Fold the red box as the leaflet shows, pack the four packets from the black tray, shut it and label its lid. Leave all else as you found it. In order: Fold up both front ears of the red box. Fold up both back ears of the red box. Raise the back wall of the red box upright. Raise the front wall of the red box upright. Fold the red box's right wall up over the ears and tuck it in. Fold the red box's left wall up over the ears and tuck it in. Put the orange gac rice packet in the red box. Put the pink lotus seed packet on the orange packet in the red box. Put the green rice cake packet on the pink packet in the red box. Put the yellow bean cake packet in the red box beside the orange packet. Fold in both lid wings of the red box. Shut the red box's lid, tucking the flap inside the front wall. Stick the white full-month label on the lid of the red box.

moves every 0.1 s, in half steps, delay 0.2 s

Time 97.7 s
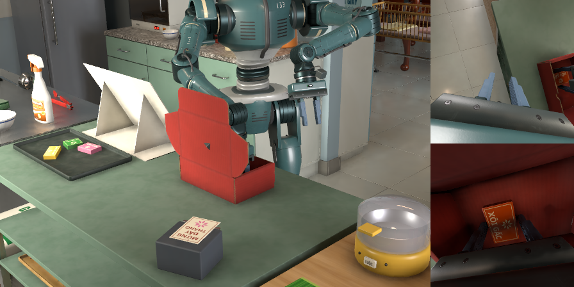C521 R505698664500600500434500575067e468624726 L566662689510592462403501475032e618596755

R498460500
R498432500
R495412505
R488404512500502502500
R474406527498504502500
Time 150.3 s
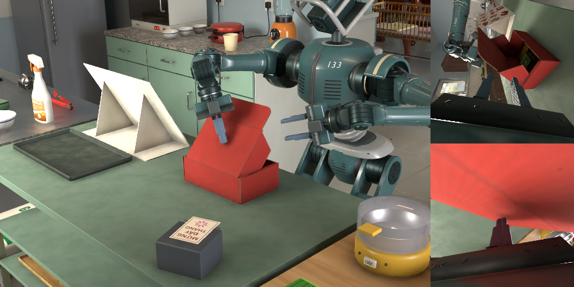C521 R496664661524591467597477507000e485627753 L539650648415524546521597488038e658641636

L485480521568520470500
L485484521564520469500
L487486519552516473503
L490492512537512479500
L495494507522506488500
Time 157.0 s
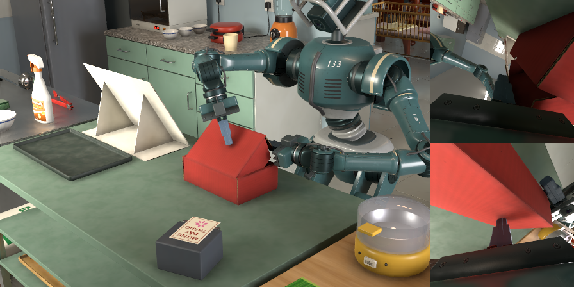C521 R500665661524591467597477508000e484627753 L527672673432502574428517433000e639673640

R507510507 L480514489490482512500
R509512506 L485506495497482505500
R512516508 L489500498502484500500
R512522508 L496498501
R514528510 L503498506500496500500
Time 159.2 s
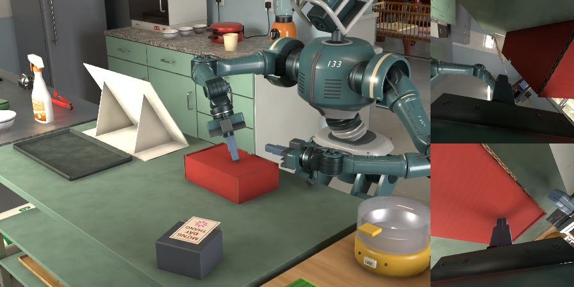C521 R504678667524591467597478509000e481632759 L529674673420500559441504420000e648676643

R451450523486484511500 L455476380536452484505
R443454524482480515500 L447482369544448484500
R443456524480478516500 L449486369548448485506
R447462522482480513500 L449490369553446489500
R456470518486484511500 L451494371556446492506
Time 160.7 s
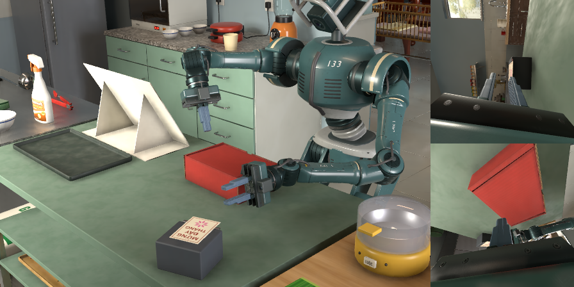C521 R485659676517587454594500535000e476628775 L497676590425500433510599488028e612681647

L481522471508488509500
L485514484
L493508493
hold
hold
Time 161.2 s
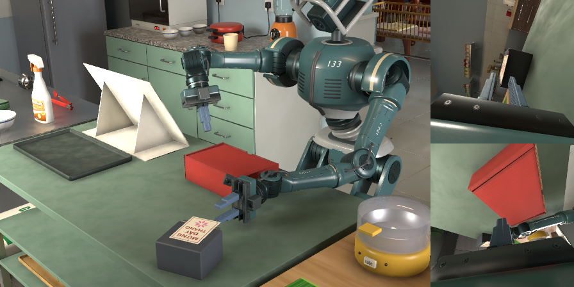C521 R485659676518587454594500535000e476628775 L492682581436500423500600500028e595684657

hold
L492502491
L484502480
L477500472
L474500468
L477502474
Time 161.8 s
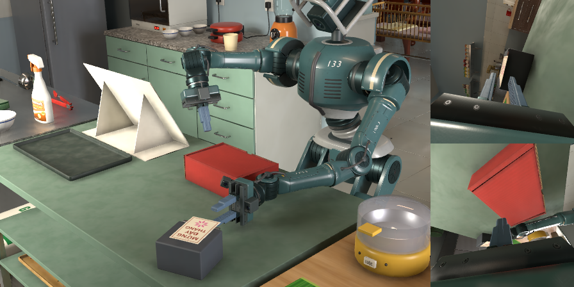C521 R485659676518587454594500535000e476628775 L489683577436500423500600500028e589679657

L485502482500500500472
L492500491
hold
L500502500
hold
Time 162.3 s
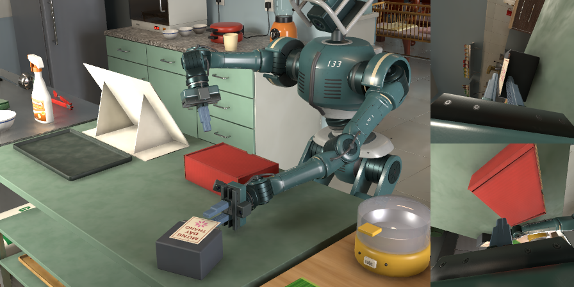C521 R485659676518587454594500535000e476628775 L485683573436500423499600500010e582671657

hold
L500498500
L500492500
L500482500
L500464502
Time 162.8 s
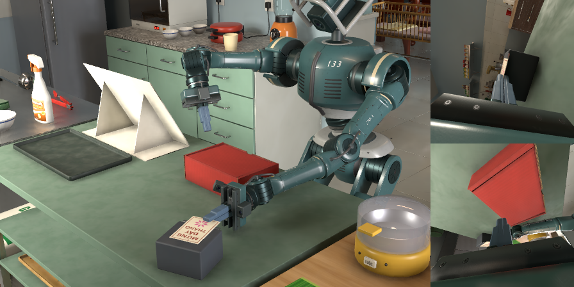C521 R485659676518587454594500535000e476628775 L485682573436500423500600500000e582671657

L503446508
L510440525500504500500
L516446546500508500500
L522464577500512500500
L526480603500516500500
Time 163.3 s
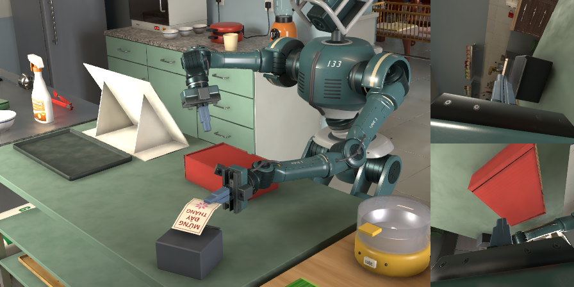C521 R484659676518587454594500535000e476628775 L487670577435500424499600500000e586675656

L531490616500520500500
L532490624500520500500
L532492626500520500500
L528494623500518500500
L525496619500516500500
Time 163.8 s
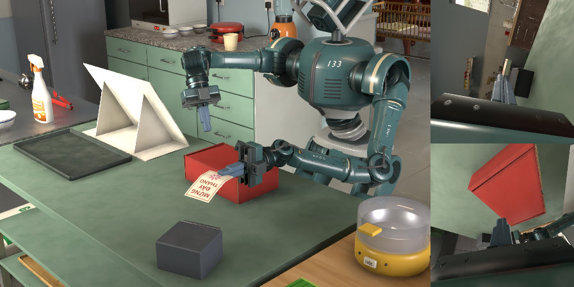C521 R485659676518587453594500535000e476628775 L496665609422500437500600500000e609689654

L521498620500514500500
L517502619500510500500
L513504620500508500500
L511504618500508502500
L511502618498508502500e496526537
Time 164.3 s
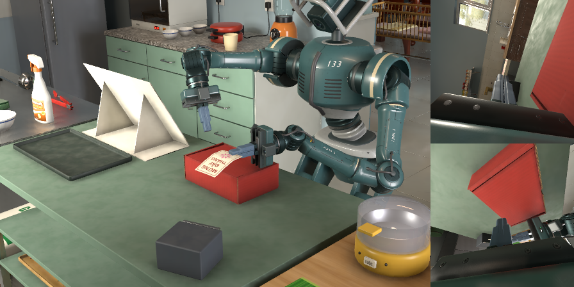C521 R485659676518587454594500535000e476628775 L502665638416501446500600501000e616695658

L512504616498508500500e493524540
L511506612500508500500
L509512596502508500500
L506518570500506500500
L505520542
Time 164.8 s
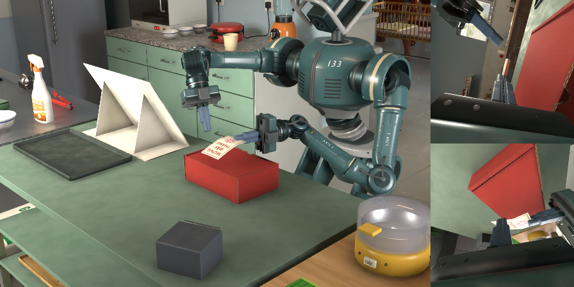C521 R485659676518587453594500535000e476628775 L506667672412500453500600500000e614704672

L503518518
L499512506
hold
hold
hold
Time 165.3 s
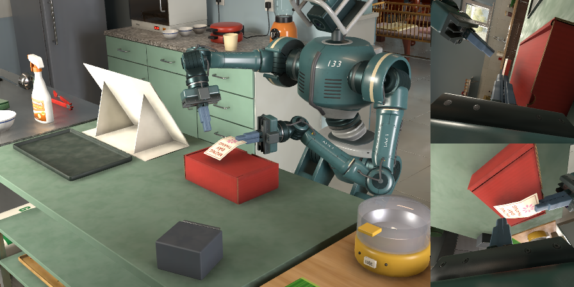C521 R485659676518587454594500535000e476628775 L506670678411500454500600500000e616706676

hold
hold
L502500498
hold
hold
hold
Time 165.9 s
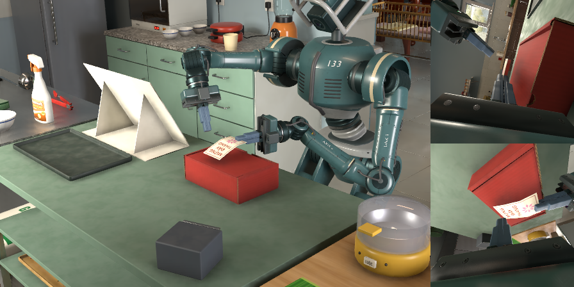C521 R485659676518587454594500535000e476628775 L507670678411500454500600500000e616706676

R508512488 L500508502
R516528477 L501518504
R526546463500502500500 L501528504
R529554456 L501528504
R522556466e509516470 L501522504500498500500
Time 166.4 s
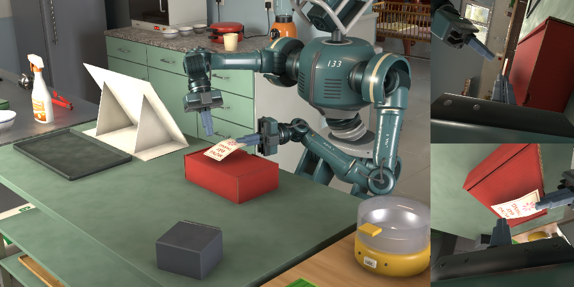C521 R488665671517587453594500535000e477630770 L507674678411500454500600500000e618707677

R513554480 L500514502
R505542493
R502534500
R500524500
R500516500 L500500500500500500511
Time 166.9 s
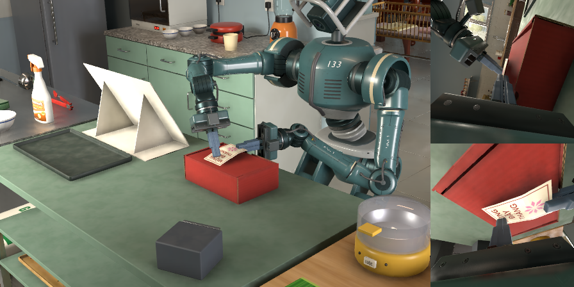C521 R491677666517587453594500534000e478634766 L507677679411500453500600500000e619708679

L500500500
hold
hold
hold
L504502501
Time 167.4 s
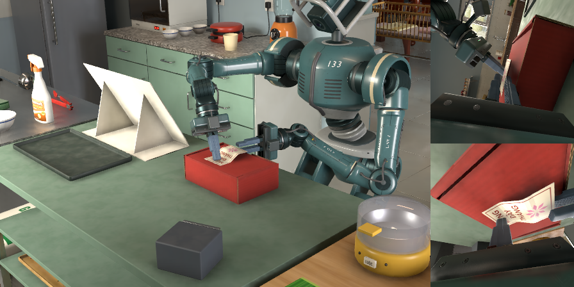C521 R491679666517586453594500534000e478636766 L507677679411500453500600500011e619708679

L511502506
L522502512
L531502515
L538496520
L543492523
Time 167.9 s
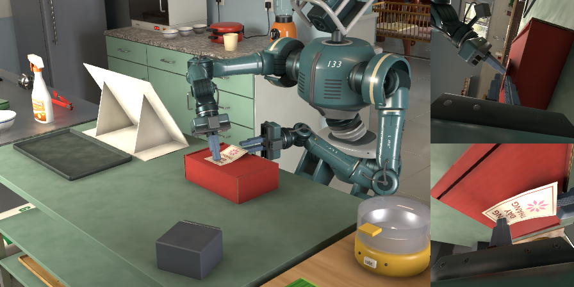C521 R491679666517586453594500534000e478636766 L511677681411500453500600500011e623709680

L538492520
L529492513
L516496507
hold
L498500500
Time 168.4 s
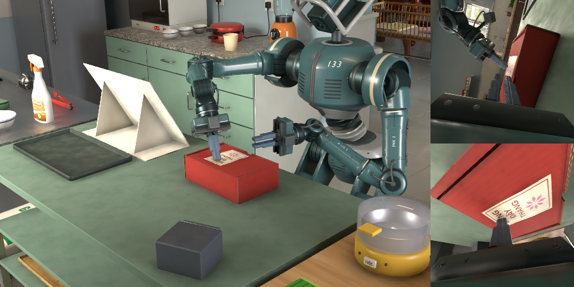C521 R491679666517586453594500534000e478636766 L520675686411500454500600500011e629710682

hold
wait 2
R500498502 L502498500
R505488505 L504496501502500500508
R517488517 L507496503
R529494527 L509494505500500500511e505494495
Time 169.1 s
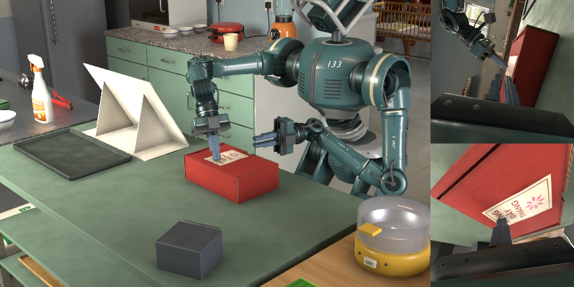C521 R491679666517587453594500534000e478636766 L520675686411500453500600500011e629710682

R524510520 L509496505
R512520508 L507496505500500500510
R502514502 L505496503
R502500502 L505496503500500500503
R510490510
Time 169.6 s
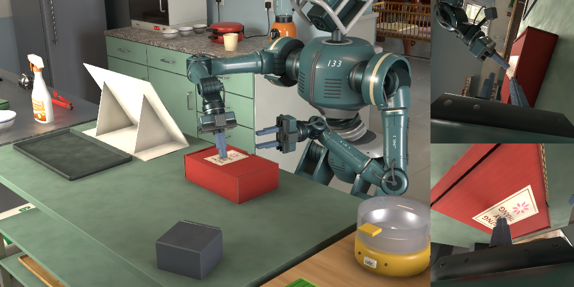C521 R496679670517587453594500534000e477635770 L522674687411500454500600500037e630709682

R519484517500500500500
R522494521
R522510519
R514518512
R505514505
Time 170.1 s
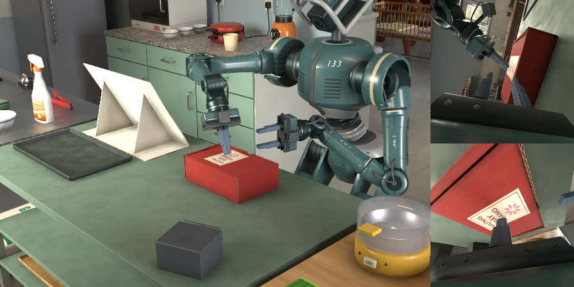C521 R500678674517587453594500534000e476635773 L523673687411500454500600500040e630709682

R500498502
R505488505
R517486515
R529494525
R524510520
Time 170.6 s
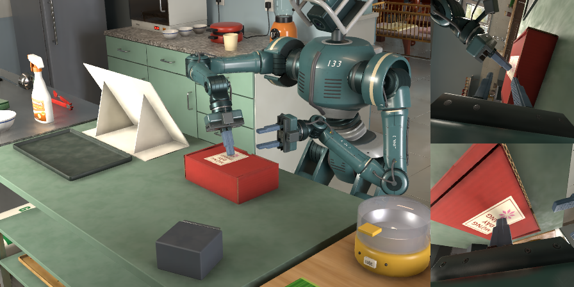C521 R502678675517587453594500534000e476634774 L523673687411500454500600500040e630709682

R512520510
R503518504
R500510500
hold
hold
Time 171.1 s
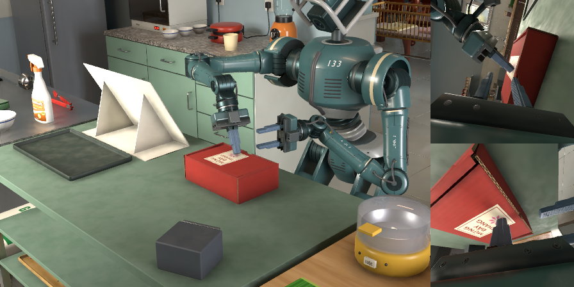C521 R506680679517586452594501534000e475635776 L523673687411500454500600500040e630709682

hold
R500500500
R498486502
R491466506500500498500
R480448514496498499510 L500498500
R466444524493496497509
R455446532491496495523
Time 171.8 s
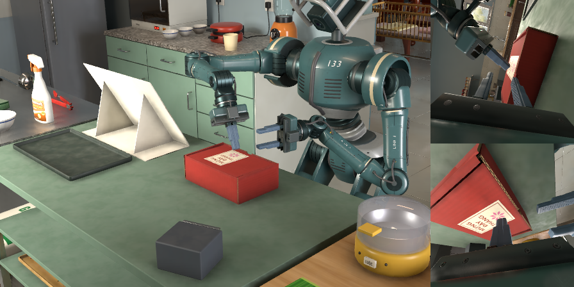C521 R505675680517586452594500534000e475634777 L523673687411500454500600500040e630709682

R446448538489496496500
R442448543489494496529
R442450543489494494500
R442450543489496494527e501494555
R444452540489496496500
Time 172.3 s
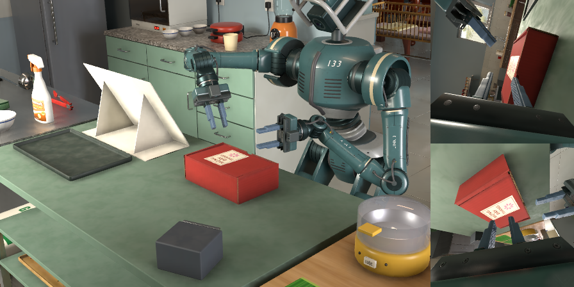C521 R492660690523581445592500538032e474632791 L523673687411500454500600500040e630709682

R449456535491496495524
R462468527493496495500
R475480519
R487490508
hold
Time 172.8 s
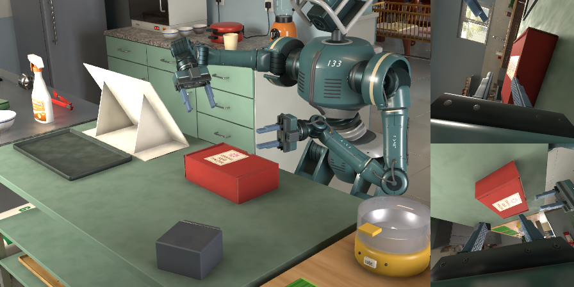C521 R479649700528574439591500542070e475632804 L523673687411500454500600500040e630709682

hold
hold
L504494487
L511486472500502500504
L517476448498504500500
L522466431498506500508
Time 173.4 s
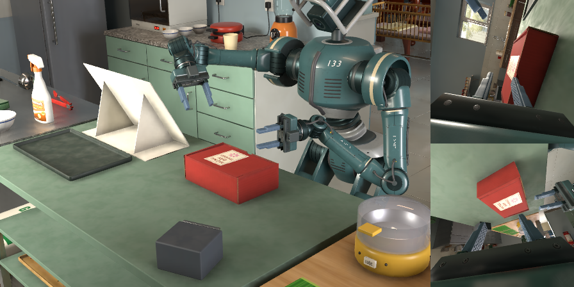C521 R478648701528575440591500542070e475631804 L523672685411501454500600500040e631708679

L527462420498506500500
L528460416498504498507
L528460414498504498500
L528460414498506500507
L528460416500506500500
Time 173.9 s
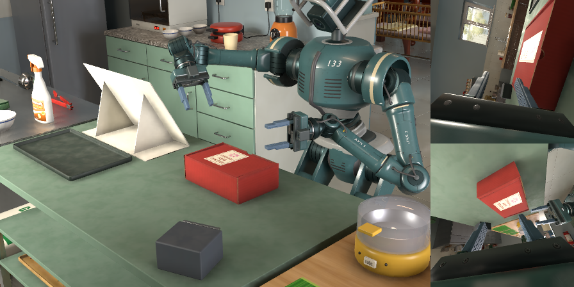C521 R479648701528575440591500542070e475631804 L529664667409500457501600499058e639699663

L528460416500504498507
L526462418498504498500
L525464424498504500507
L518474442500504500500
L512482461
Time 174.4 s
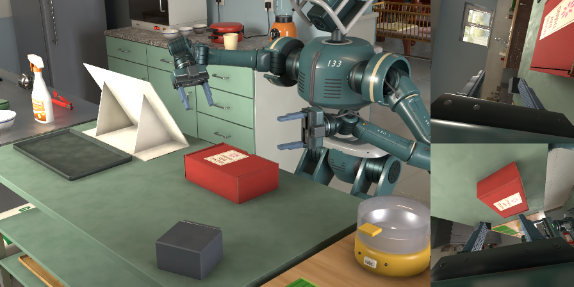C521 R479648701528575440591500542070e475631804 L537652642407500462501600497077e659673646

L507492481
hold
hold
hold
hold
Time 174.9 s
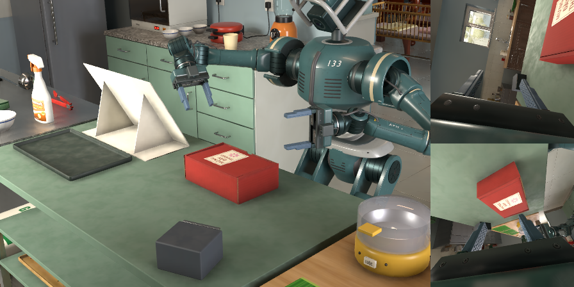C521 R479648701528575440591500542070e475631804 L539648635407500464501600497079e662668645

hold
hold
L498502502
hold
L500500500
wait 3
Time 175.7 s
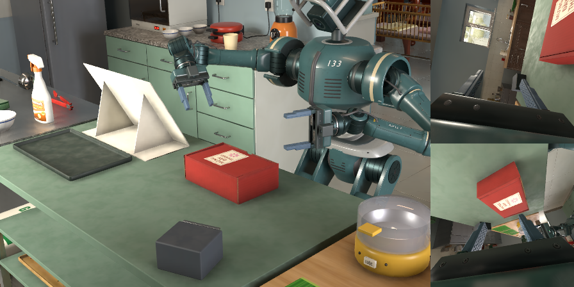C521 R479648701528575440591500542070e475631804 L539648635407500464501600497079e662668645

hold
hold
hold
hold
hold
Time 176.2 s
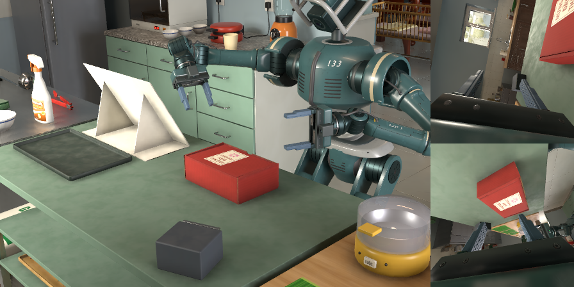C521 R479648701528575440591500542070e475631804 L539648635407500464501600497079e662668645

done
